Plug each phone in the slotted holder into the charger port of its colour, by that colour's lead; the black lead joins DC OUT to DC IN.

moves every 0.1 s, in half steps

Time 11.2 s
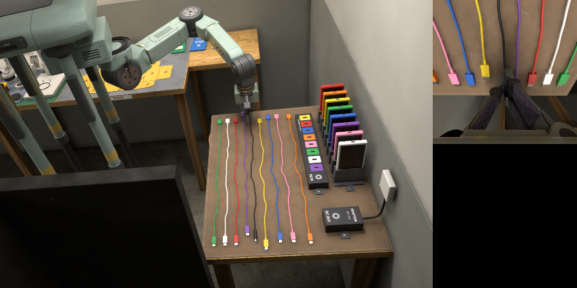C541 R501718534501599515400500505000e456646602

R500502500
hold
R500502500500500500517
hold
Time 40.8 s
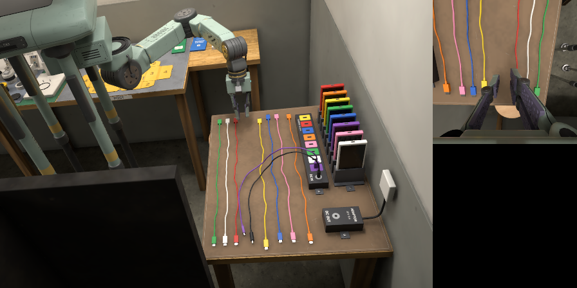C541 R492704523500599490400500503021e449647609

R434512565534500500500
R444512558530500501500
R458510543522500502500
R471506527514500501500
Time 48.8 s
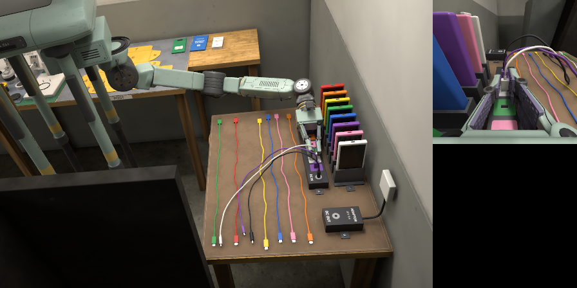C541 R549708467496526404400501505015e469695563

R502530500
R502530500
hold
hold
R502512500506500501510
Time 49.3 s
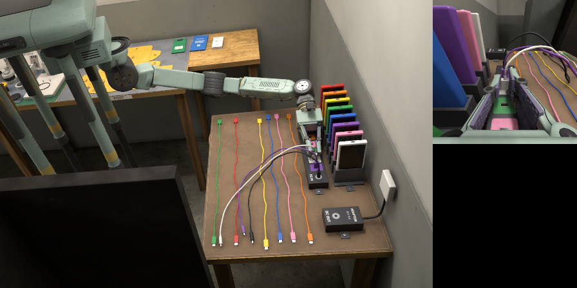C541 R549709468495527404400500505015e469695563

R500504500506500501506
hold
R500492500
hold
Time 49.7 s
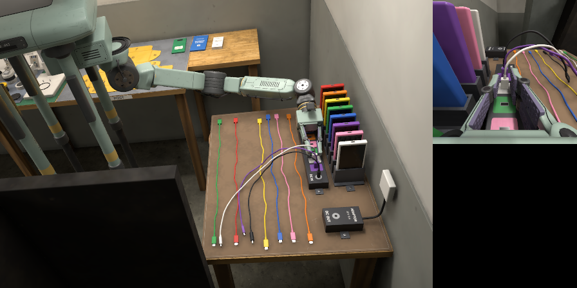C541 R549709468495529404400500505021e469695563

hold
hold
hold
R499492524504500500500
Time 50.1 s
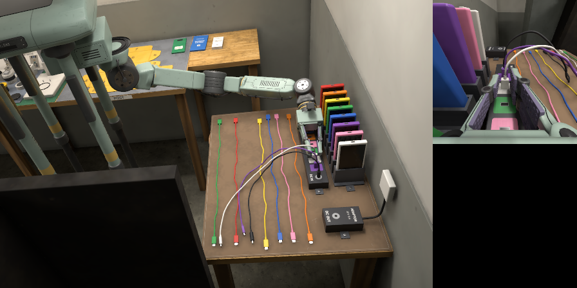C541 R549709468495529405400500505021e470694563

R493482551510500499500
R479474569522500498500
R461474568532500499500
R448478564536500498500
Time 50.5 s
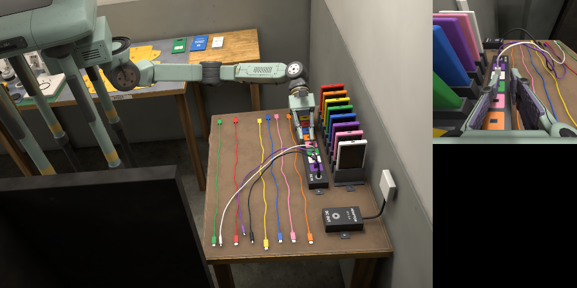C541 R543704482497546411400500504021e467690576

R438486557538500498500
R429490554538500500500
R429492554538500500500
R427494556538502500500
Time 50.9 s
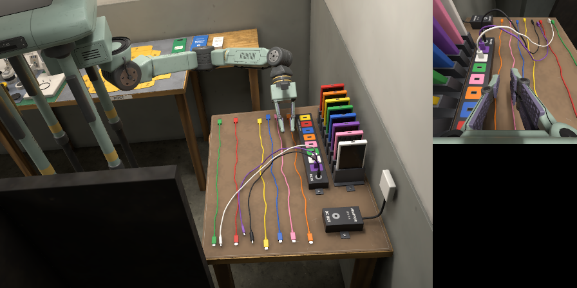C541 R529702493498568427400501503021e461680591

R427494556540502500500
R427496556540500500500
R425496556538500500500
R425498556536502500500
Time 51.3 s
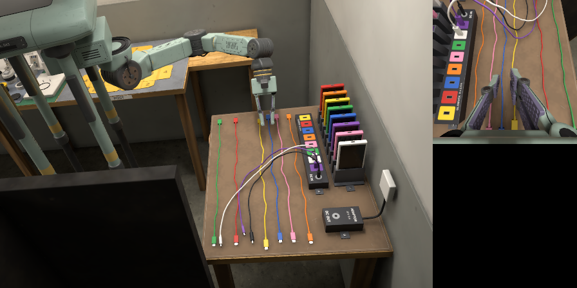C541 R513701505499585448400501503021e456668602

R423502556538502500500
R422504558540500500500
R422506560538500500500
R420508563538500500500
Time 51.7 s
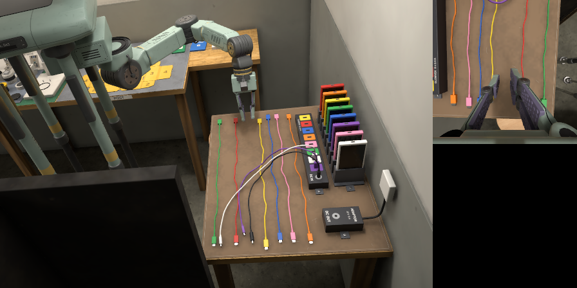C541 R497703517500596473400501503021e450655609

R418510561538500502500
R416512563538500502500e475454515
R418514563538500500500
R425512556534500500500
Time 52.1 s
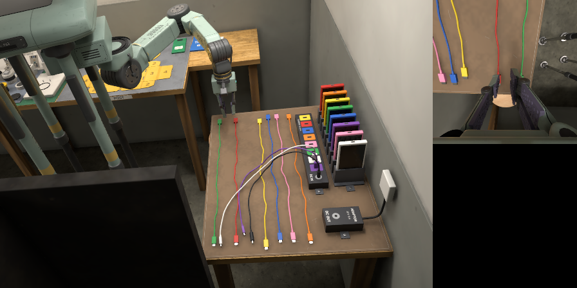C541 R480705531501600501400501503021e443645613

R439510547528500501500
R453510535522500502500
R466508526516502500500
R483502514
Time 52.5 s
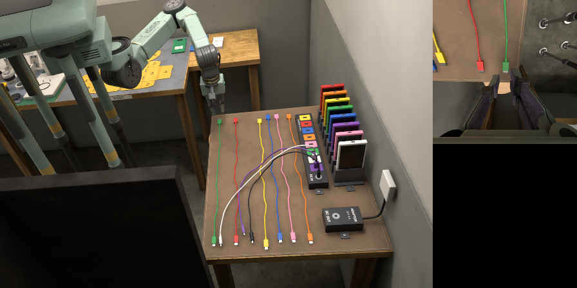C541 R471707538501599515400501503021e440639614

R494500505502500502500
hold
hold
hold
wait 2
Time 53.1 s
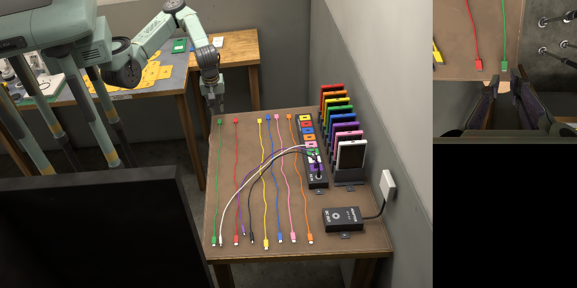C541 R470707538501599515400500503021e440639614

R500518482
R501536468500502500500
R501544470
R502542484500502500500
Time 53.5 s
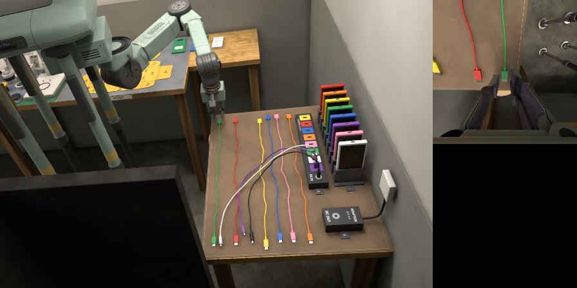C541 R471713533500599515400500504021e446641610

R499534494
R500526498
R500518500
R500510500
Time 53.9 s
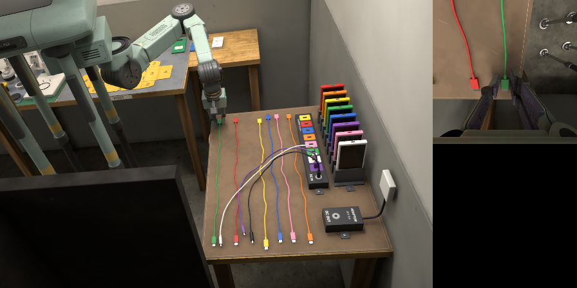C541 R471719532500599515400500504021e448644609

R500504500
R500502500500500500479
hold
hold
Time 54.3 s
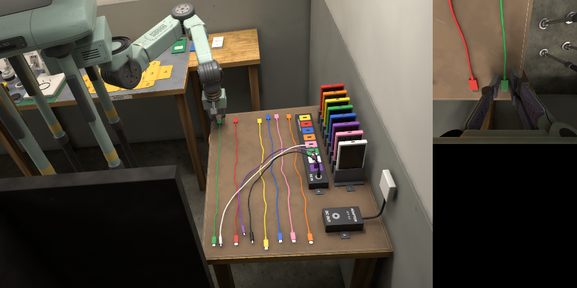C541 R470719532500599515400499504018e448644609

hold
hold
hold
hold
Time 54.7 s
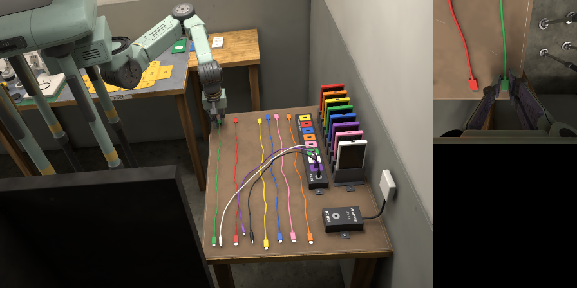C541 R470719532500599515400500504015e448644609

hold
hold
hold
R504480496490500499500
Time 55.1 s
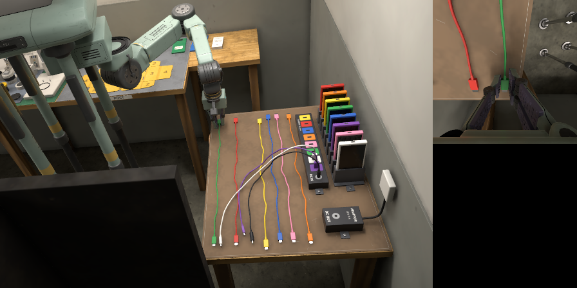C541 R470719532500599515400500504015e448644609

R507460487478500500500
R520450478470500501500
R537454468466500502500
R558468456462500502500
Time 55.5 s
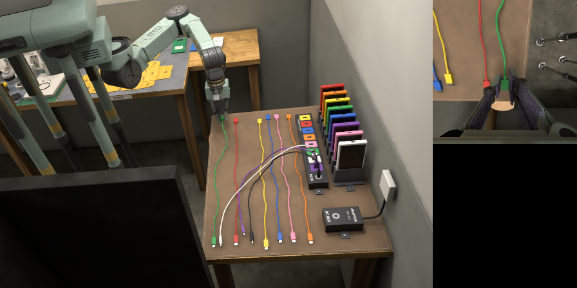C541 R476709527500600493400500504015e442647614

R573478448462500502500
R583484445462500502500e521560488
R583486445464500500500e522562484
R583486445462500500500
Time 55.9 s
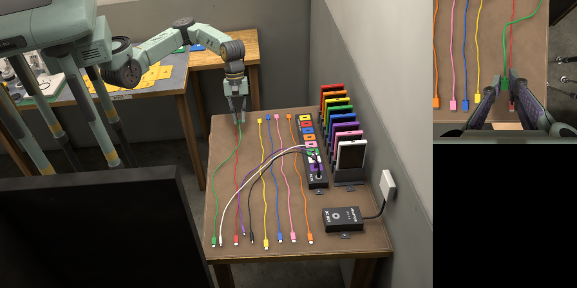C541 R493706515498594466400499505015e445659612

R583486445462500500500
R583488445462500500500
R583486445464500500500
R583486445464498500500
